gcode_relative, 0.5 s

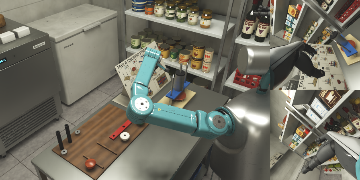R 499 -316 547, 86 50 3, 50 -86 -2, 96, tips 15 -12 123, 21 106 124, 4 106 125. L 566 262 291, 34 1 -94, -69 68 -24, 68, tips 15 -5 124, 24 -88 125, 7 -88 126. Base. Camera -438 817 991, 74 -33 -59, -41 -91 0

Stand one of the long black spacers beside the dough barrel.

T2 G91 G1 X-15.4 Y106.7 Z-21.9 A-2.5 B-0.2 C20.1 S68.4
